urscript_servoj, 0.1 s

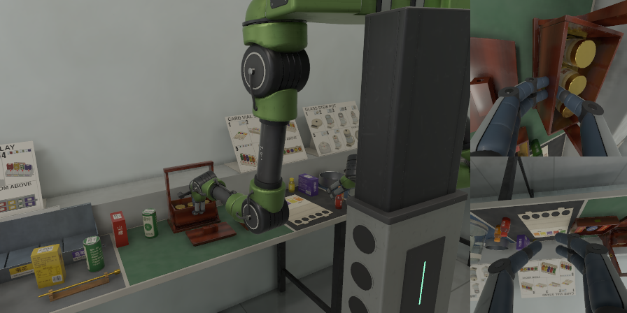R joints -44 -43 136 -57 -92 -35, 328 -201 166, 70 4 -71, -6 100 0, 20, tips 0 -19 146, 12 18 147, -12 18 147. L joints 8 2 92 17 -29 162, 631 273 85, 44 0 -90, 90 -2 44, 1, tips 0 11 144, 12 -7 146, -12 -7 146. Torso joints 705. Base. Camera -577 626 664, 88 -39 -27, -42 -91 -4
servoj([-0.7620, -0.7436, 2.3655, -0.9993, -1.5994, -0.6171]) # right
rq_move(214) # right
set_thumb([0.000, -0.019, 0.146]) # right
set_index([0.012, 0.018, 0.147]) # right
set_middle([-0.012, 0.018, 0.147]) # right
servoj([0.1381, 0.0269, 1.6048, 0.2919, -0.5036, 2.8190]) # left
rq_move(252) # left
set_thumb([0.000, 0.011, 0.144]) # left
set_index([0.012, -0.007, 0.146]) # left
set_middle([-0.012, -0.007, 0.146]) # left
set_torso([0.705])
set_base([0.000, 0.000, 0.0000])

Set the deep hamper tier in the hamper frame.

servoj([-0.7627, -0.7443, 2.3655, -0.9991, -1.5993, -0.6157]) # right
set_thumb([0.000, -0.019, 0.145]) # right
set_middle([-0.012, 0.019, 0.147]) # right
servoj([0.1376, 0.0300, 1.5763, 0.3135, -0.4679, 2.7965]) # left
rq_move(255) # left
set_thumb([0.000, -0.017, 0.128]) # left
set_index([0.012, 0.015, 0.133]) # left
set_middle([-0.012, 0.013, 0.135]) # left
set_base([0.000, 0.000, 0.0001])
